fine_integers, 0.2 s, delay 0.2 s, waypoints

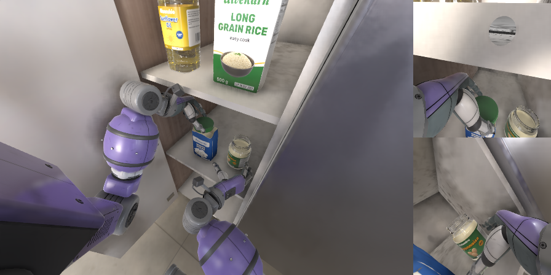R 540 138 55, 81 48 -33, 51 -86 3, 96, tips 15 -12 123, 21 106 124, 4 106 125, -13 107 122. L 558 272 190, 30 -52 -80, -86 -50 0, 45, tips 15 -5 125, 15 -85 126, 6 -45 63, -10 -43 56. Camera 238 45 508, 59 39 -71, 55 -83 0
53995,13761,5454,-22624,-6525,-16164,9600,1496,-1208,12305,2110,10568,12423,396,10635,12531,-1254,10672,12161,55821,27214,19031,23510,-13521,7845,4484,1550,-515,12469,1507,-8537,12550,609,-4462,6297,-994,-4281,5565

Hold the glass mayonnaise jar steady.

59252,13353,5538,-22354,-6970,-15794,9600,1492,-1200,12307,2112,10562,12425,393,10631,12533,-1256,10666,12164,56364,25226,18391,23511,-13519,7845,2939,1450,-2315,12369,1676,-6713,12334,609,-4464,6289,-993,-4285,5558
